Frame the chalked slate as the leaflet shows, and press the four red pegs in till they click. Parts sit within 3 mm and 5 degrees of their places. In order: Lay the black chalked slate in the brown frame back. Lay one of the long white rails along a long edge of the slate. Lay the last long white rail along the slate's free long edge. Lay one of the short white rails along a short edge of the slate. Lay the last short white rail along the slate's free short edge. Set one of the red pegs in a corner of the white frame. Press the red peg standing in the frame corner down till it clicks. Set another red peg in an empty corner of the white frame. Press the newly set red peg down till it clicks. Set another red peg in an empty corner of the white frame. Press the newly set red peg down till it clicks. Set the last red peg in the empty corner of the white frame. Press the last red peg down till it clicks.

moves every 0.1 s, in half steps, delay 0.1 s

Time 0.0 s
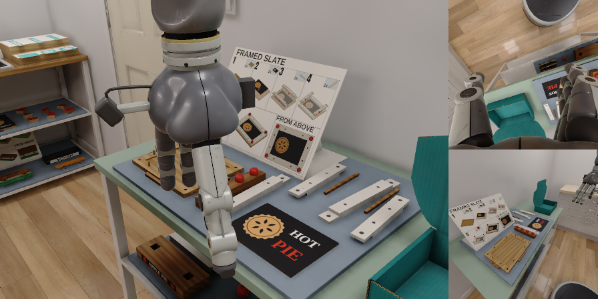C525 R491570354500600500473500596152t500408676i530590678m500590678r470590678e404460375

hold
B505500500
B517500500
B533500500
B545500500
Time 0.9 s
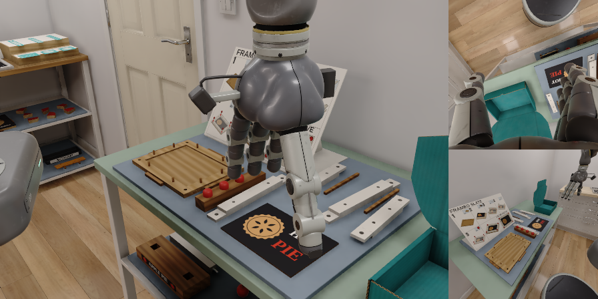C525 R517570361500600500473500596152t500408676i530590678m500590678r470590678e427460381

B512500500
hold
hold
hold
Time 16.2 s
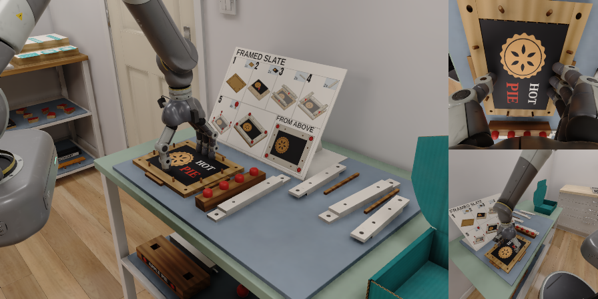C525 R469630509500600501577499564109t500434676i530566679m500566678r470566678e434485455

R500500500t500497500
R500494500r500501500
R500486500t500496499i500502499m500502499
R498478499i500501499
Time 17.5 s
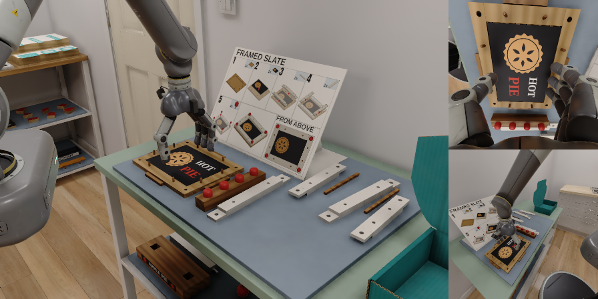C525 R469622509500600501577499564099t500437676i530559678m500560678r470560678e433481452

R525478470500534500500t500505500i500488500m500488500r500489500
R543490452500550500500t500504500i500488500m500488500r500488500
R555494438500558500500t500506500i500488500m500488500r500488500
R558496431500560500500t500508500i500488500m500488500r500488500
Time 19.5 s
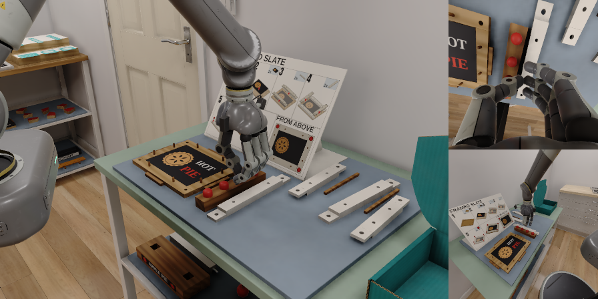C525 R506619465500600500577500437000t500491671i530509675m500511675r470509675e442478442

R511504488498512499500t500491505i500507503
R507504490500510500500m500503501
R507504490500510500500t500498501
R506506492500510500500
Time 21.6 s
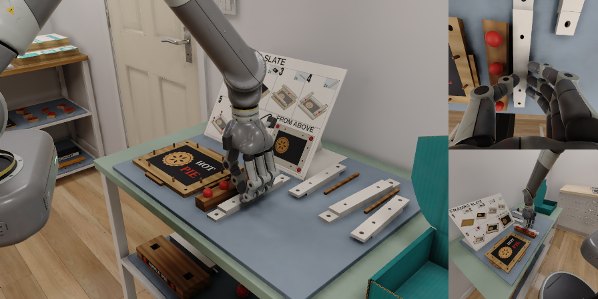C525 R509628461501600500568499426012t500481675i530516678m500517678r470517678e447484444

R500510500i500495500m500496501r500496501
R500510500500500500500t500503501i500495500
Rt500503501i500499500m500495500r500495500
Rt500504500m500500499r500500499
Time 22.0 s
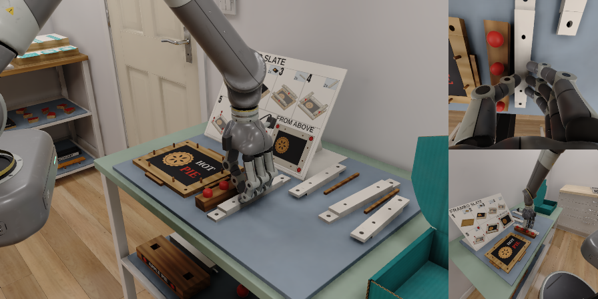C525 R509628462500600500567500426007t500484676i530514679m500514679r470514679e448484444

Rt500505500m500500499
R503512499
R502500501500500500500t500505500
Rt500505500
R500502500t500501500i500497499m500499500
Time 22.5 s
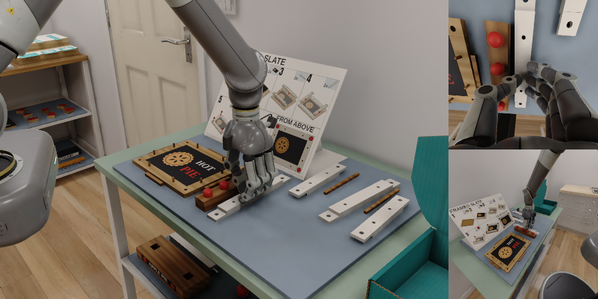C525 R509628462500600501567501426003t500488676i530514679m500515678r470515678e448484444

Rt500502499i500496499m500497499r500498500
R500500500500500500500
Ri500496499
hold
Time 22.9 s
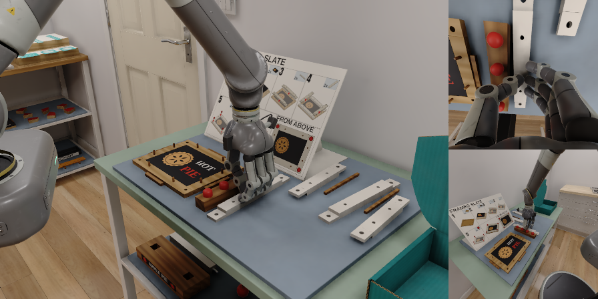C525 R509628462500600501567501426000t500490675i530512678m500512678r470513678e448484444

Rm500499500r500499500
hold
Rt500499500
Rt500496500i500503500m500502500r500502500
Rt500492500i500506500m500504500r500504500
Rt500492500i500506500m500505500r500505500
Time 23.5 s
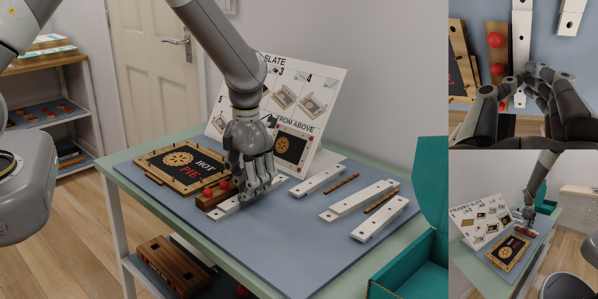C525 R509628462500600501567501426001t500488675i530512678m500513678r470513678e448484444

Rr500503500
hold
R501498498
R501494498498500499500
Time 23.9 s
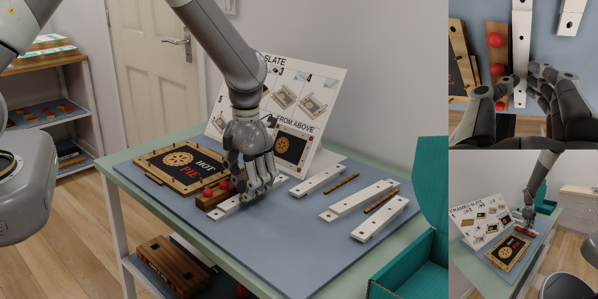C525 R509628462500600501567501426012t500481675i530517678m500517678r470517678e448484444

R499488497
R499482497498500499500
R501478498
R501478498
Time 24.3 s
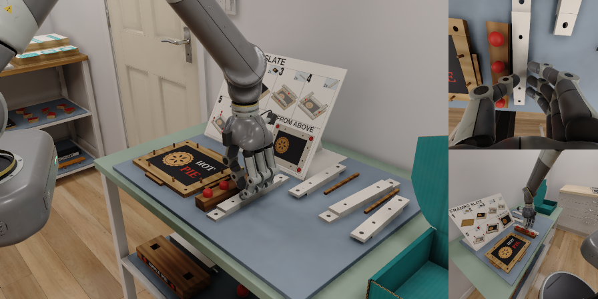C525 R509625461501600500567499426012t500481675i530517678m500517678r470517678e445482443

R500482500
R500492500
hold
hold
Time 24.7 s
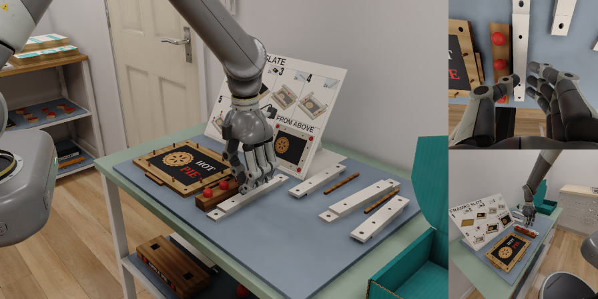C525 R509622461501600500567499426013t500481675i530517678m500517678r470517678e444481443

R500496500
R500478500
R500466500
R499488502500498500500
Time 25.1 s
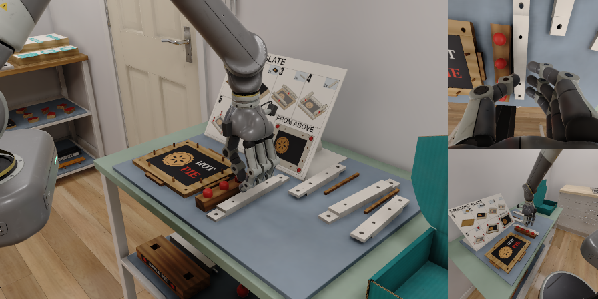C525 R509618461501600500567499426013t500481675i530517678m500517678r470517678e442479442

R498520504
R499536502
R500532500
R500518500
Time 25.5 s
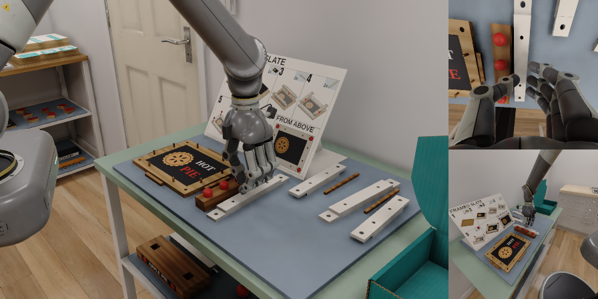C525 R509624462500600499568499427013t500481675i530517678m500517678r470517678e445482443

hold
R500500500
hold
hold
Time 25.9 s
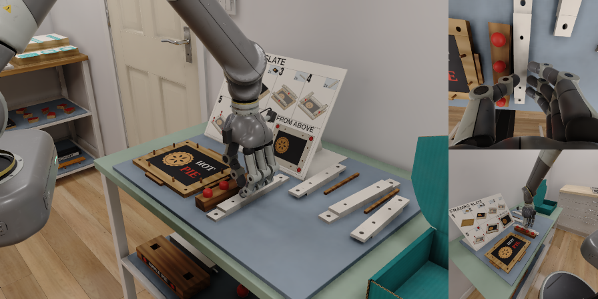C525 R509625462501600500568499427013t500481675i530517678m500517678r470517678e445482444

R498506499500498500500
R498512499
R499518497
R501520498
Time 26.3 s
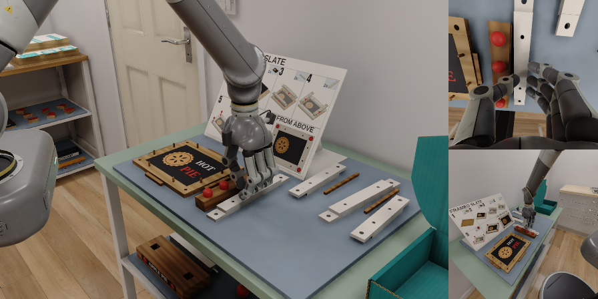C525 R509627462501600500569499427013t500481675i530517678m500517678r470517678e446483444

R500518500
R500512500t500503500i500496500m500497500r500496500
R500510500t500502501m500496500
R500510500i500495500r500496500
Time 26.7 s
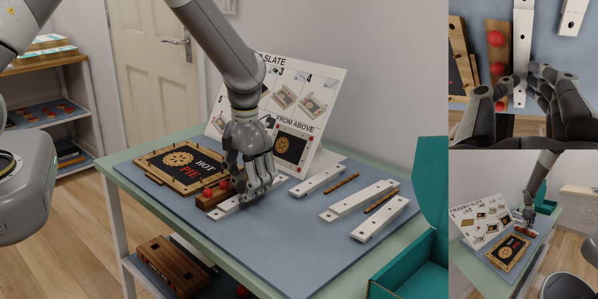C525 R509629462500600500569500427010t500482674i530515678m500516678r470515678e448484444

Rt500502501i500495500m500496500r500495500
Rt500502501i500501500m500496500r500495500
Rt500503501i500501500m500499500r500501500
Rm500501500
R500508500t500504500r500501499
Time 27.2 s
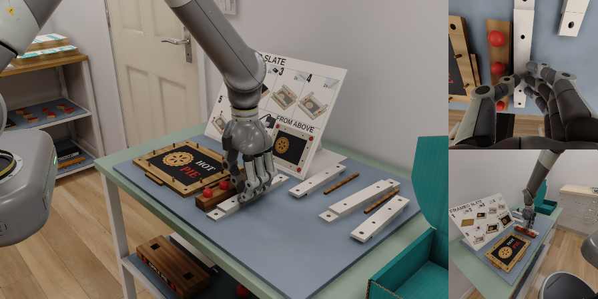C525 R509628462500600500569500427006t500483676i530514678m500513678r470513679e448484444

R501492498t500505500
R501470498
R496438503498492499500t500505500
R491416504498482499500t500504498i500496499m500497499r500497499
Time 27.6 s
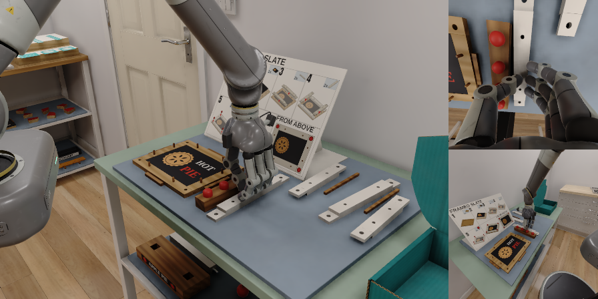C525 R509626462500600500569500427003t500488676i530514679m500514678r470514678e446482443

R481420510500468500500t500513494i500490497m500491497r500491497
R470434518500454500500t500521488i500485494m500486494r500486495
R456460524500440500500t500522487i500487494m500486494r500487495
R443482531499432502500t500520489i500491496m500485494
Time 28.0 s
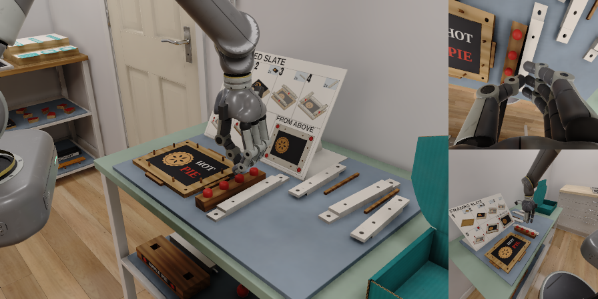C525 R505609464501600500584499445000t500494673i530506676m500512678r470506675e437473437

R431494541499428502500t500513493i500499500m500486495r500499500
R419498548499428502500t500507496i500503502m500489497r500504502
R409500550499432502500t500501499i500507504m500492498r500506503
R407500553500438500500t500496501i500508504m500495499r500508504
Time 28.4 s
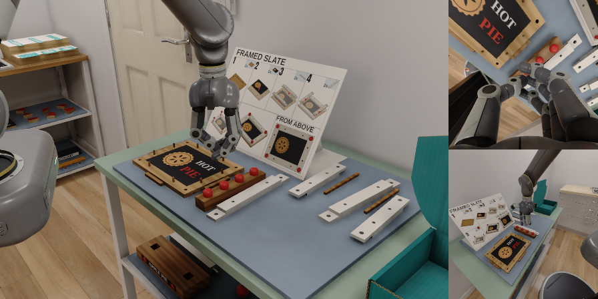C525 R490607473501600500600499496000t500497672i530499673m500514678r470500673e431468433

R407504553500444500500t500494501i500507503m500497499r500507503
R408506551499446502500t500496501m500498500
R414518548501450503500
R424532542501454503500t500508497i500497499m500494498r500496499
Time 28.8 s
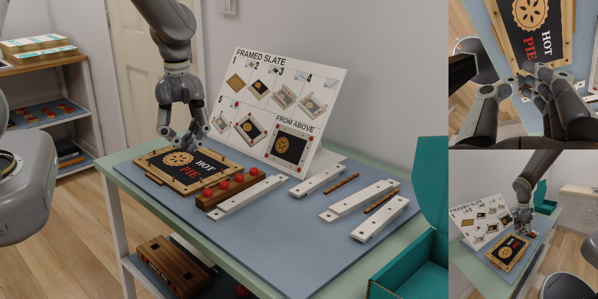C525 R469607484501600500592499540000t500491674i530507677m500512678r470508677e425466433

R449548530499464502500t500518491i500491496m500488495r500491496
R470554518500476500500t500522488i500488495m500486494r500488495
R487544507502488501500t500515491i500494497m500489495r500494497
R497528501t500507496i500501501m500491497r500501501
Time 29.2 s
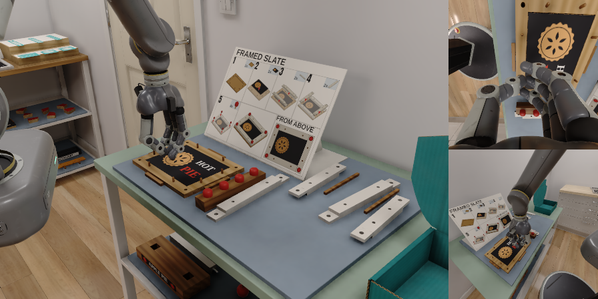C525 R457617491500600500577500564000t500496672i530501674m500513678r470501674e425470440

R501512498t500500499i500506503m500494498r500506503
Rt500494501i500509504m500497499r500509504
Rt500493502i500508503m500499500r500508503
Rm500499500
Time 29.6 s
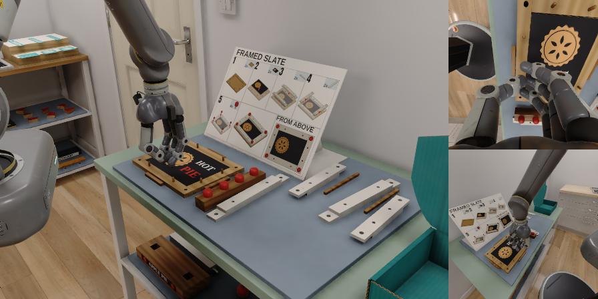C525 R457621492500600500576500565000t500494672i530503676m500513678r470504676e426471442

R500496500
R500478500t500496501i500503501m500501500r500503501
R502462496500502500500t500491502i500507501m500505500r500507501
R513468489500514500500t500489502i500509501m500507500r500509501
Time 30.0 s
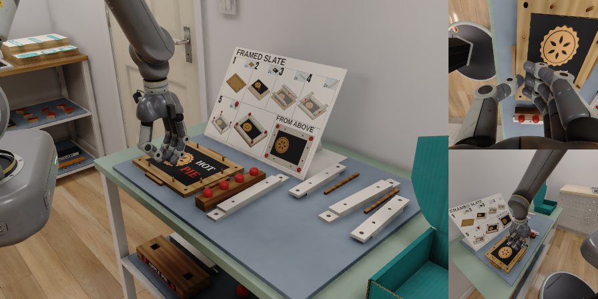C525 R457618492500600501576500565001t500488674i530509678m500513678r470510678e425469439

R524482479500530500500i500508500
R542494468500544500500
R555498454500556500500m500501500
R565504444500564500500
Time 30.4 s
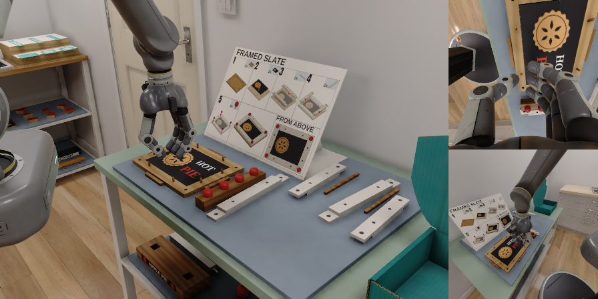C525 R462614487500600501588499548017t500479676i530518678m500519678r470518679e425468437

R572506440500566500500
R575508438498568499500t500501500m500499499
R575508438498568499500
R572510438500568500500m500499500
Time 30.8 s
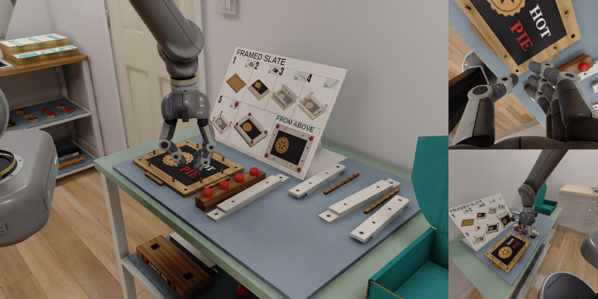C525 R477615474500600500600500499017t500478676i530518678m500519678r470518679e429469436

R572510438500568500500
R571512442498564499500e523518512
R562514449499560497500
R544518462499550497500
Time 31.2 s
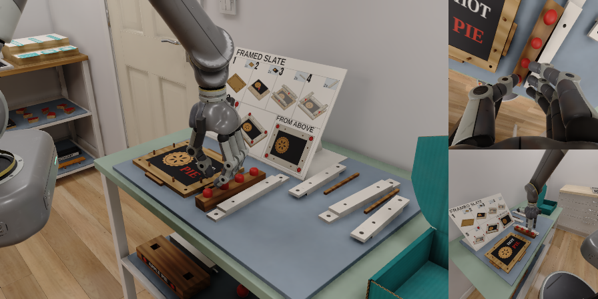C525 R493617461500600500587500450016t500479676i530519678m500518678r470518679e436472436

R533520472498538499500
R516526486500520500500
R505528496
R500518500
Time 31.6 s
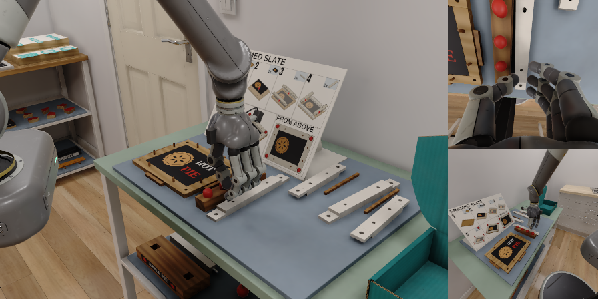C525 R501622455500600500568500427016t500479676i530519678m500518678r470518679e441476439

hold
hold
hold
R498506499
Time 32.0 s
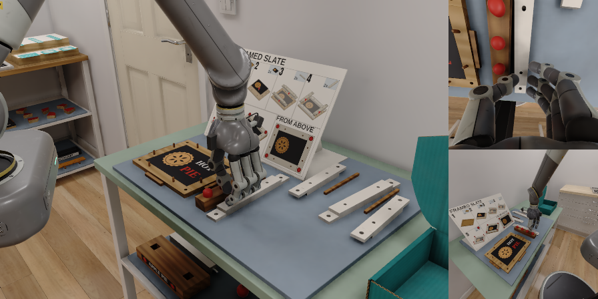C525 R501625455500600500569500427016t500479676i530519678m500518678r470518679e442477440

R498512499
R500518500498500499500
R500520500
R500516500
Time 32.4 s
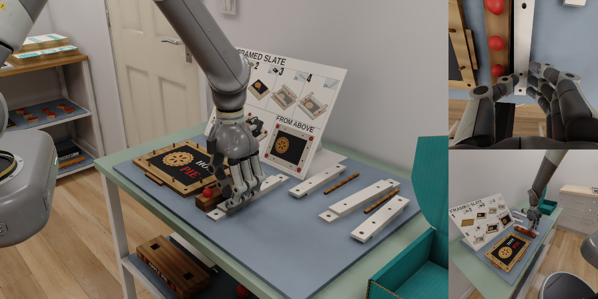C525 R501628455501600499569499427016t500479676i530519678m500518678r470518679e443479441

R500512500
hold
Rt500498501
Rt500503501i500495500m500495500r500494499
hold
